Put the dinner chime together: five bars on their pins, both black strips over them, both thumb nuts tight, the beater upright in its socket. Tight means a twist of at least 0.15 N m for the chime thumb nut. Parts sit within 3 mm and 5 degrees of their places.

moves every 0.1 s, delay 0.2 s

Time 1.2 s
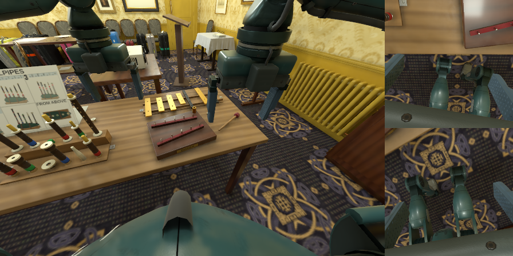C543 R523548305500600500600500509110e596507294 L445552331500600499600500509110e392508279

hold
R500497500 L500497500
R500490500e500491500 L500490500e500491500
R500483500e500482500 L500482500e500482500
R500480500e500478500 L500479500e500478500
R500483500e500482500 L500484500e500482500
R500490500e500489500 L500491500e500489500
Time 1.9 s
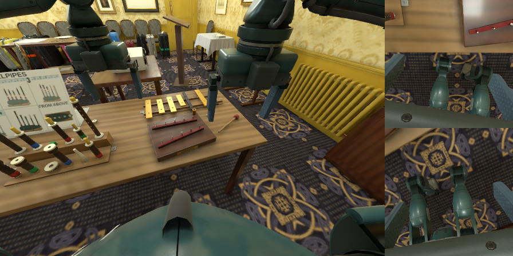C543 R523548305500600500600500509110e596508294 L445551331500600500600500509110e392509279

L500497500
hold
hold
hold
B502500501
B510500503
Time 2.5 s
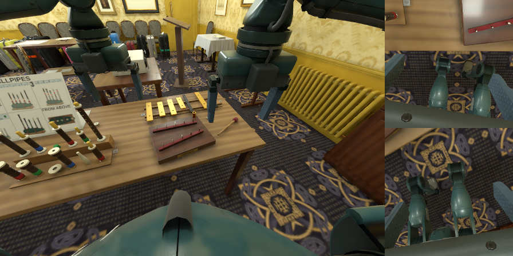C543 R524548305500600499600500509110e596507294 L445552331500600499600500509110e392507279

B524500508
B540501513
B552502517
B559502520
B562502521
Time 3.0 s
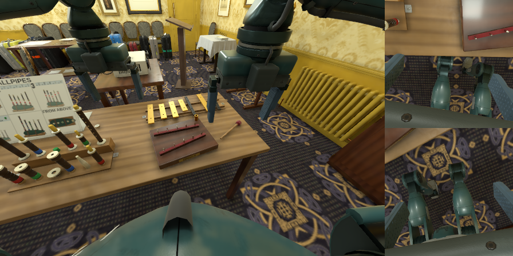C543 R523548305500600500600500509110e596507295 L445551331500600500600500509110e392507280

B560501520
B553501517
B541501514
B528501509
B512500504
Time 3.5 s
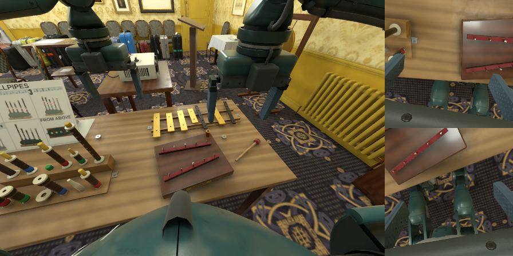C543 R524548305500600499600500509110e596507297 L445552331500600499600500509110e392507281

hold
hold
hold
hold
hold
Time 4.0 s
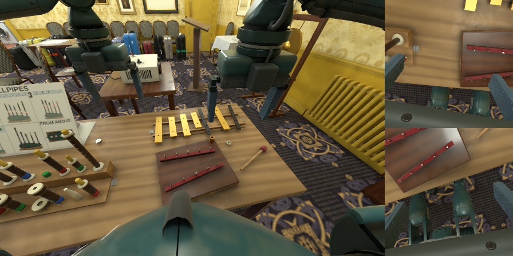C543 R523548305500600500600500509110e596507295 L445551331500600500600500509110e392507280

hold
R502508511501500500460 L506508506501500500460
R505518523503499500460 L513518514503499500460
R508527534504498500460 L520529521504498501460
R510532541505498500460 L523534525506498501460
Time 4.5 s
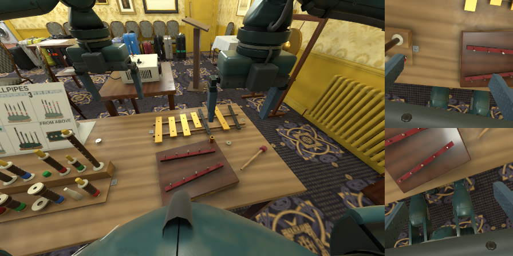C543 R524549307500600500600500509108e596508295 L446552332500600500600500509108e393508280

R510534544505498501460e505519505 L525537527506498500460
R510535545506498501464e503517505 L526537528506498500464
R510534546506498500500 L526538528506498500500
R510535546506498500500 L526537528507498501500e526512520
R510535546506498501500 L526538528507498501500e527513518
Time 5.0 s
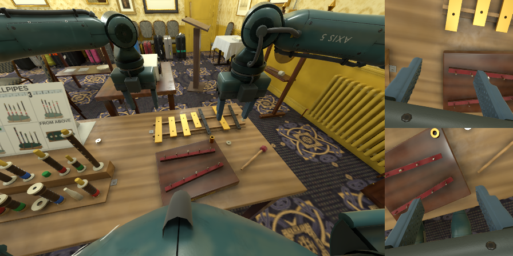C543 R528565327499600508599500512063e599517298 L458570345499600509599500512063e402513290

R510535545506498501500 L526537528507498501500
R510534545506498501500 L526537528507498500500
R510534545506498501500 L526537528507498500500
R510534546507498501500 L526538528506498501500
R509534545507498501500 L526537528506497501500
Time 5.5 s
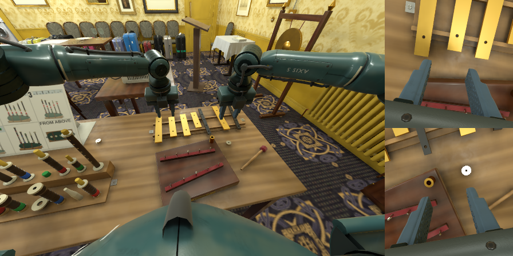C543 R533583351497598517599500515045e598527302 L471589359496598520599500516045e417522300

R509534546506498501500 L525536528506497501500e538523509
R509534546506498501500 L523534526506498501500
R509534545506498501500 L519528521506499501500
R508532542506498501500 L514521515504499500500
R506525535505499501500 L507510509
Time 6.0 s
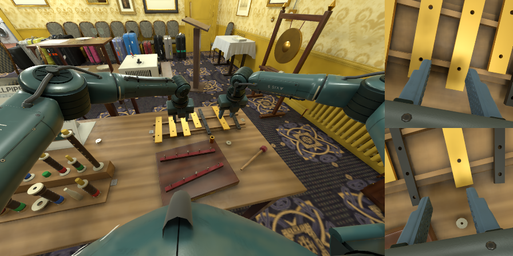C543 R537599372495596526598500518045e592537306 L483607372494596529598501519045e436535306

R504518526504499501500 L502503503501500500500
R502509514
R500503505501500500500
R499499501
hold
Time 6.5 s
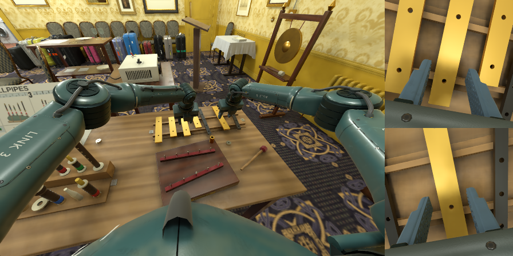C543 R541613390493594533598500521045e585546310 L488614377493594533598500520045e442540307

hold
hold
R498504502 L500507503
R497509505 L499514505
R497512506500501500500 L499518505
R498511505 L499516505
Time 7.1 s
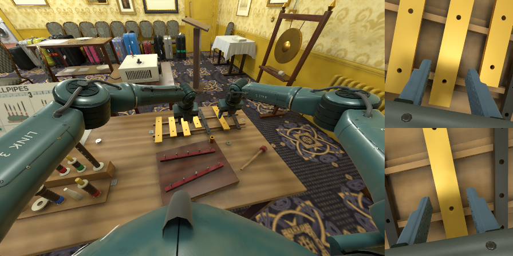C543 R541613391493594534598500520045e584546311 L488614378493594534598500520045e442540307

R498509504 L500514505
R499509504 L500511504
R499510504 L499507502
R499509503
R500505502
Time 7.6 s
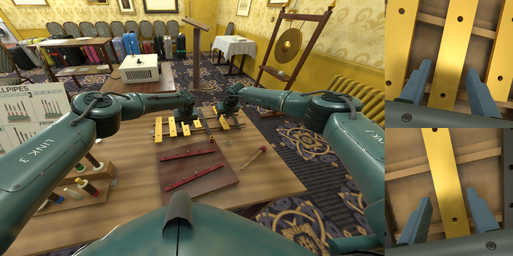C543 R540619393494594534598500520045e580550312 L487622380493594533598500520045e446547307

hold
hold
R500500500500500500460 L500500501500500500460
R500500500500500500460 L500500501500500500460
R500500500500500500460 L500500500500500500460
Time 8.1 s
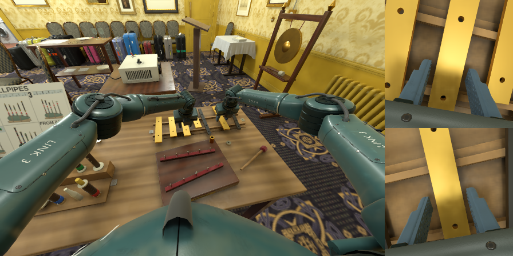C543 R540621394494594534598500520045e578551312 L487623380493594534598500520045e446547307

R500500500500500500464
hold
hold
R500498500 L500498500
R500487500 L500488500
R500474499 L500475499
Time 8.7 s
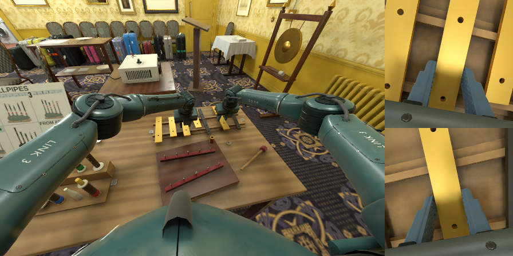C543 R540621394494594534598500520033e578551312 L487623380493594534598500520033e446548307

R500462497 L501463497
R502459490e516476496 L501460492e489471500
R505463477501499501500e529475489 L504468479501499500500e485469500
R508469464501498501500e539478482 L506478464501498500500e481469498
R510475454501497500500e543483476 L508489452500498500500e481474497
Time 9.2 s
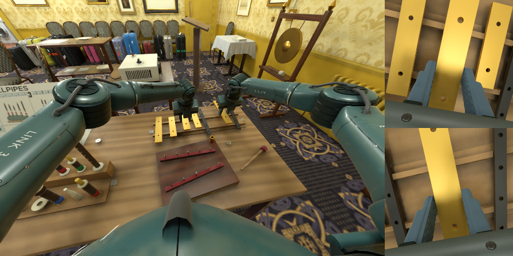C543 R540607391494594533598500520033e582544311 L488609378493594533598500520033e442539307

R511478449500497500500e542485473 L508495447500497500500e484479496
R512480447500497500500e539488471 L509500444500497500500e489482496
R512480446500497500500e536490469 L509500443500497500500e493483496
R511479447500497501500e533492468 L510499444500497500500e498486497
R511479447500497501500 L509499444500496500500e502488497
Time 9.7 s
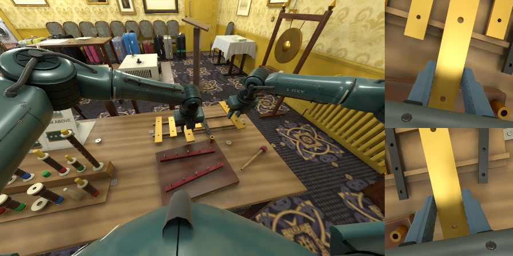C543 R546596367492594533597500525033e603535299 L492605353492594533597500525033e434527305

R511479447500497500500 L510500444500496500500e506490498
R511479447500497500500 L509500445500497500500e509491498
R510479448500497500500 L508500451500498500500e511493499
R510481451 L507499460500498500500e511495499
R509484460500498500500 L505499473e509496499
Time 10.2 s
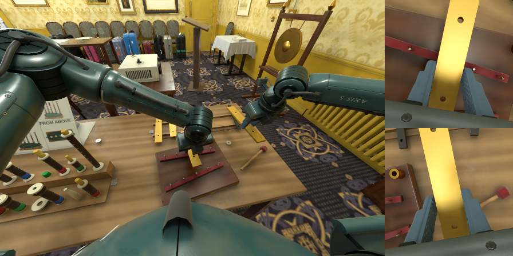C543 R551587342490594533596500529033e619532282 L496606327490594533595500530033e435520304

R507488471 L503500483
R503493485 L501499492
R501497495 L501499497
hold
hold
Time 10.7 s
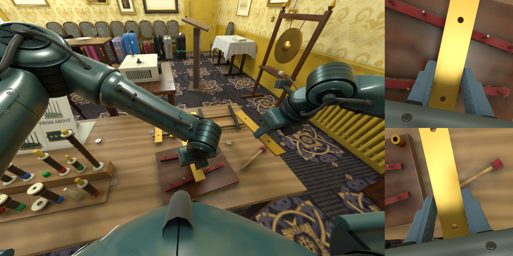C543 R555580324490594532595500532033e626533269 L499605314489594532595500532033e438519303

R499498500501499501500 L500506500
L499512500
L499514500
L500511500
L500507499
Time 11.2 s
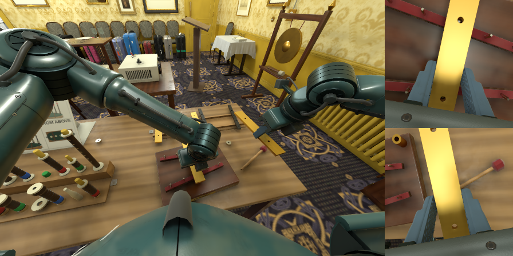C543 R555580324489594532594500533033e626534269 L499609314489594532595500532033e439520304

hold
L500498500
hold
hold
hold
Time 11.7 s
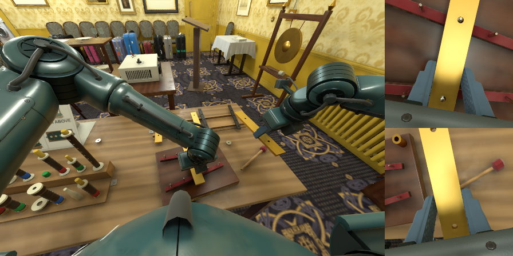C543 R555580324489594532594500533033e626534269 L499612314489594532595500532033e440523304

L500505500501499500500
L500512500501499500510
L500511500500500500504
R498499499 L500501500
R489502496 L500487500
R476506493 L498475502500500500511e494481495
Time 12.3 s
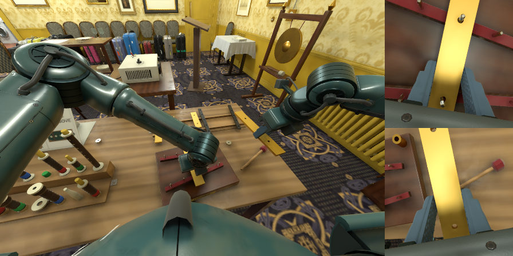C543 R555580324489594532594500533033e626534269 L499615314489594533595500533033e441525305

R462510489501500500500 L491471509500501500500e486479494
R453512487 L484476518
R449514486 L474488529500502500500
R448514486e460492547 L468501538500503500500
R448514486e454493546 L464508542500503500500
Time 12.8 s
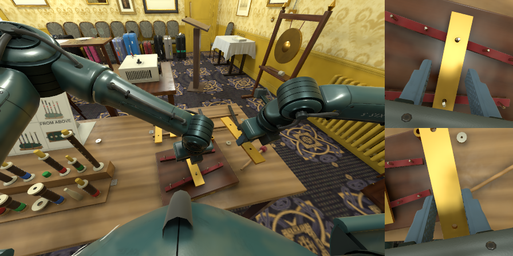C543 R539586319490594532595499532033e619531281 L494604319490594533595500532044e435518303

R449514486e450497543 L463509543500503500500
R449514485e446500539 L463509543500504500500
R449514485e443503534 L464510542500504500500
R449514486500499501500e442507528 L464509542500503500500
R449514486e440507522 L464508542500503500500
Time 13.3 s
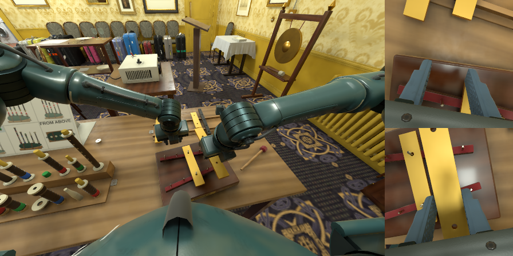C543 R512594312490594532595499532033e594529304 L475608341492594533597500525044e418521301

R449514485 L465508542501503500500
R450513486501500501500 L467508540501503500500
R457511488 L473507532500503500500
R466509490 L480505523e497508500
R477506493 L489502512e499503500
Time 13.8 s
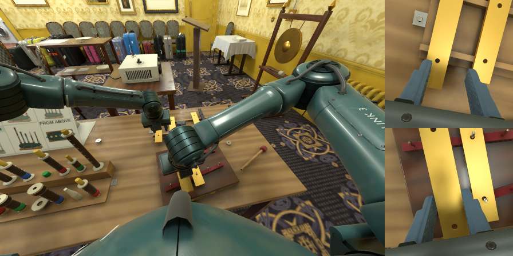C543 R486602305489594532595500533033e562533315 L457613362493594533598500520044e410528299

R486503496 Le501498500
R494500499
hold
R500498500
hold
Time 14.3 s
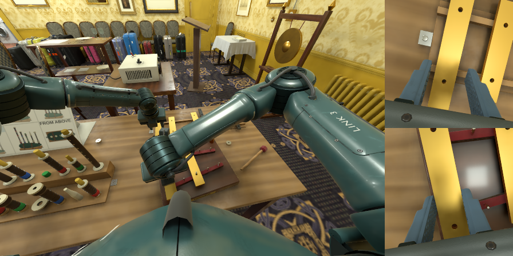C543 R477605302489594532595500533033e549536316 L453614367494594533598500519044e409530299

hold
hold
hold
L501499499
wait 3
R500506502 L499506503
R501513503501501501500 L499512505
R501515503 L499516505500501500500
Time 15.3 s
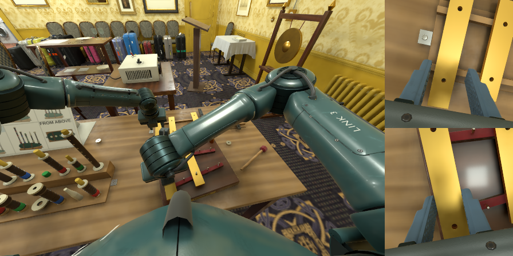C543 R477605302489594532594500533033e549536316 L453614366494594533598500519044e409530299

R500513501 L499515505
R500512500 L499514505
R500511499 L499513505
R500506499 L500508503
R500501499 L500503501
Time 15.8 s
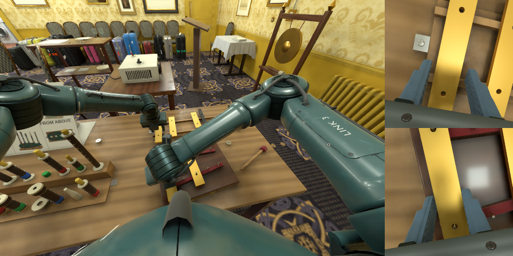C543 R477612303489594533595500532033e549541316 L453621369494594533598500518044e411535301

hold
R500500500500500500510 L500500499501500500460
R500500500500500500504 L500500500501500500460
L500499500500500500460
hold
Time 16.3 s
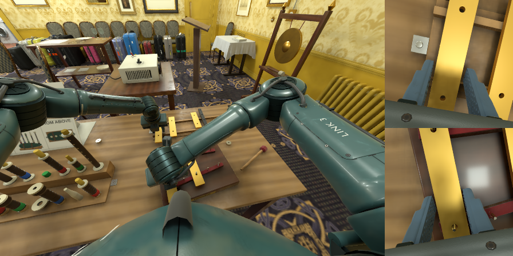C543 R477614303489594533595500532041e549542316 L453623370494594534598500518036e412537301

R500498500 L500498500
R500488501 L500488500
R501476502500500500505 L500475500
R507471509 L500464499
R514474519 L500461494e492476493
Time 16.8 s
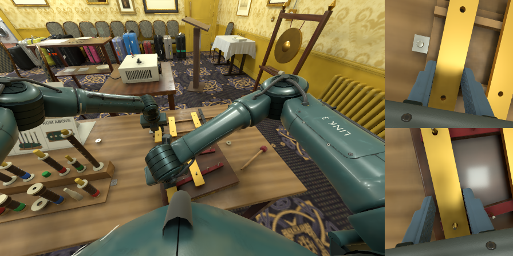C543 R477611303489594533595500532039e549541316 L453621369494594533598500518033e411536301

R523486531500501500500 L500468480501499500500e488474490
R529498540500502500500 L500478467501497500500e483477487
R532505545 L500490455500497500500e482482486
R533507546500501500500 L502496449500497500500
R531507546500501500500 L507500446500496501500
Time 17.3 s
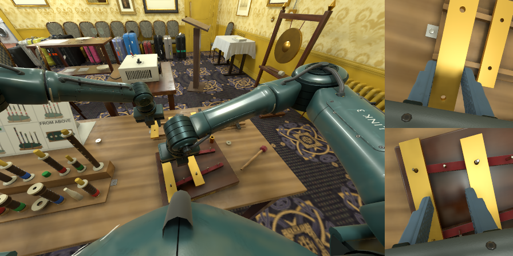C543 R487603318489594533595501530042e563534315 L453606360493594534598499521033e405525296

R529506548500502499500 L514501447500496500500
R525507550 L522501451500497500500e506492501
R521508551500502500500 L530501455500497500500e517492508
R516508552501502500500 L537500459500497500500e527494513
R512508554501502500500 L540500462500498500500e533497515
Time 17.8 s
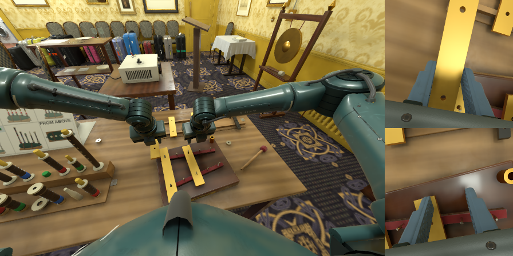C543 R501606340490594532596500529042e578536312 L458606336491594533597500526033e401520292

R506508554500502499500 L541500465500498500500e538500516
R502507555 L541500466500498500500e540501515
R497507554501502500500 L536500470500498500500e538501512
R495507551501502500500 L528500476e532500508
R495506541 L519499484500499500500
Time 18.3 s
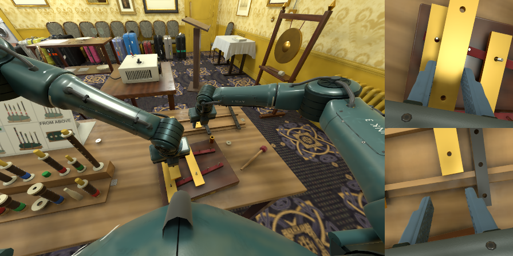C543 R506610371491594532597500525042e574541314 L480606315489594532595500531033e418518300

R496504529 L512499489
R497502516 L506499495
R498500506501501500500 L502499498501500500500
hold
hold
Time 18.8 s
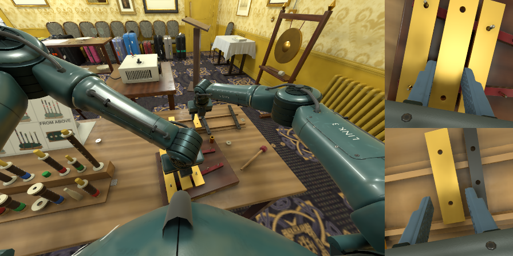C543 R504613387492594533597500524042e560546316 L488607308489594532595500533033e429519302

R500500500500500500500
R500500500
hold
L499499501
hold
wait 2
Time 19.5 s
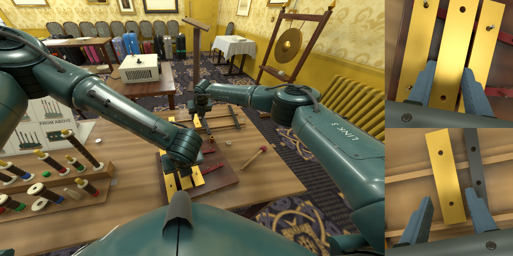C543 R504613387492594533597500523042e559547316 L488607309489594532595500532033e429519302

R499509504 L500505499501500500500
R497518508 L500511499
R497522508 L500514499501501500500
R498517507 L501512500
R499510504 L501511500501500500500
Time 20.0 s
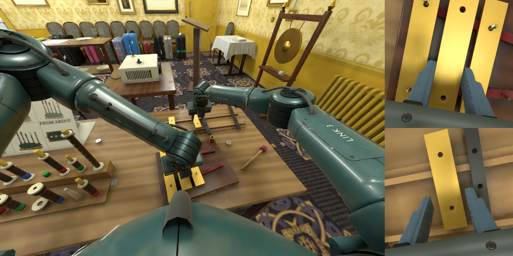C543 R503617389492594533597500523042e556549316 L488609308489594533595500532033e429521303

L500509500
L500505500
hold
L500499500
R501500500500501500460 L500500500500500500510
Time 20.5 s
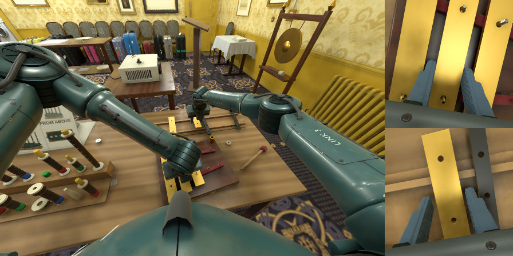C543 R503621391492594533597500523042e553552315 L488615308489594533595500532033e431525304

R500500500500501500460 L500500500500500500504
R500500500500500500464
hold
R500498500 L500498499
R500487500 L499487500
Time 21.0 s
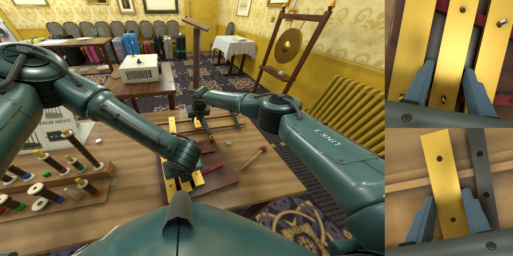C543 R503621391492594533598500522033e553552315 L488615309489594533595500532037e431525304

R500474499 L498475502500500500507
R501464496 L491471510e483479491
R502463489 L483476520500501500500e475481489
R507472474500499500500 L473488533500502500500
R511484458500498500500 L467500541500503500500
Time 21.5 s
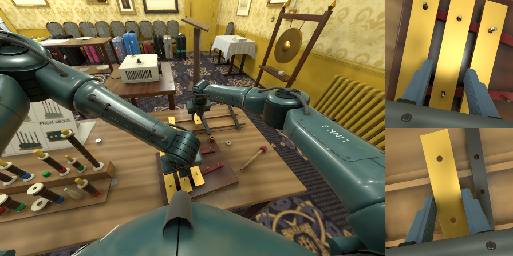C543 R503613390492594533597500523033e556548316 L486607310489594533595500532044e427519302

R514494449500497500500 L465508546500503500500
R515498446 L468509548500503500500e475509493
R515499444500498500500 L475509551e488509498
R515499444500497501500 L483509554500503500500e499512503
R515500444499497501500 L493510557500503500500e509515508
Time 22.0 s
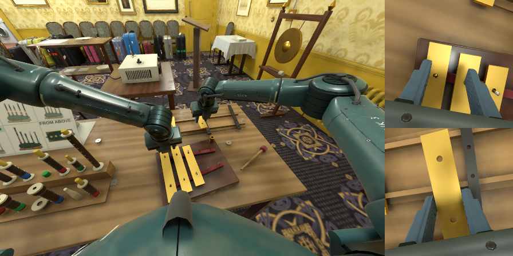C543 R509605369491594533597500525033e576539313 L471607331491594533596499528044e411520297

R515500444499498500500 L501510557500503500500
R514499444499498499500 L509509556501503500500
R514500445500497500500 L513509553501503500500
R513500452 L513507543500503500500
R511500460499498500500 L511505531
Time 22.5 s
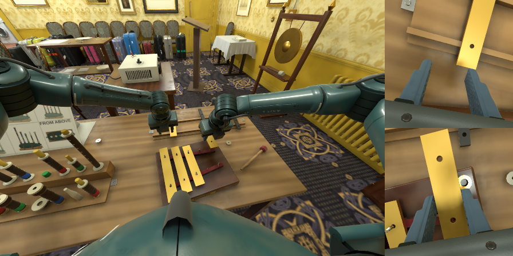C543 R517605340490594533596500530033e593536306 L467612360492594533597500523044e416528301

R507499472e507497494 L507502516
R504499483
R502499492 L501500500
hold
hold
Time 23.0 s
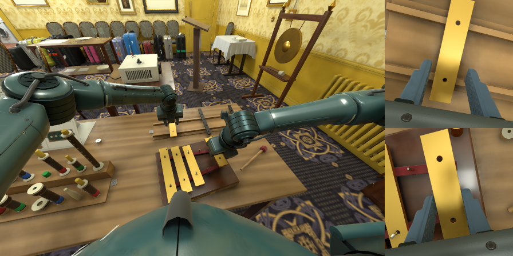C543 R522605322489594532595500532033e600535301 L471614374493594533598500520044e425536305

hold
R499506500501500500500 L500510504e505505501
R498513499502500501500 L499519507501501500500e507510502
R498515499 L499523507
R499513499501500500500 L500518506
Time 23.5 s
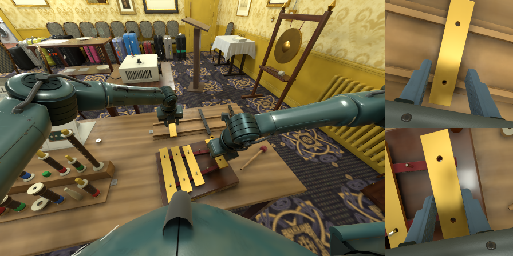C543 R522606322489594532595500532033e600536301 L471615374493594534598500521044e426536305

R500512500 L500511504
R500511500
hold
R500501499
hold
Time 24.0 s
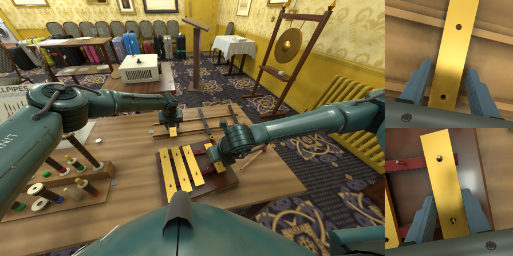C543 R521614322489594533595500532033e599540302 L470623377493594534598500520044e429542306

R500500500500500500510 L500500500500500500460
R500500500500500500504 L500500500500500500460
L500500499500500500460
hold
L500500500
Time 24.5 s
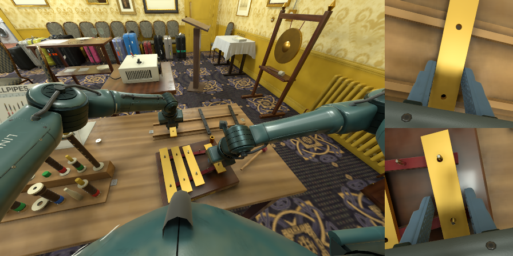C543 R521614322489594533595500532041e599541302 L470623377493594534598500520034e429542306

hold
R500493500 L500493500
R500481501 L500480500
R504472506500501500492 L501467499500500500500
R509472516500502500500 L502459496e495474498
R516481529500504500500 L509465487500499500500
